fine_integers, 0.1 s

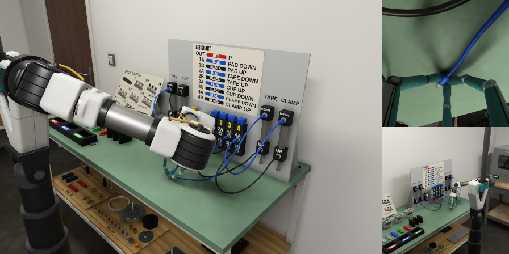R 471 -156 18, -17 46 -87, -98 -20 9, 7, tips 0 -14 198, 4 7 197, -4 6 197. Base. Camera -223 -933 668, 67 63 -38, 69 -72 1
47124,-15614,1797,-21597,18073,6438,730,0,-1444,19828,405,727,19714,-394,625,19694,0,0,0

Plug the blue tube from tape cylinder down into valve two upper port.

47098,-15574,4176,-21602,18077,6443,420,0,256,19328,-804,-663,19009,1006,-575,18994,6,4,-2
